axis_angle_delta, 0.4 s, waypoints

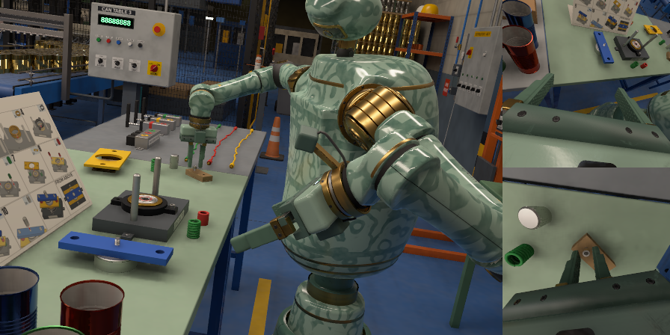R 332 -491 41, 0 0 -100, -100 -8 0, 23. L 309 462 215, 59 -55 -59, -60 -79 14, 110. Base. Camera 466 1118 470, -19 -95 -25, -98 16 13

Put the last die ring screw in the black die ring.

right position: 0.0 0.0 -0.1; gripper: 0.0
left position: 0.0 0.0 0.0
base: 0.0 0.0 0.0
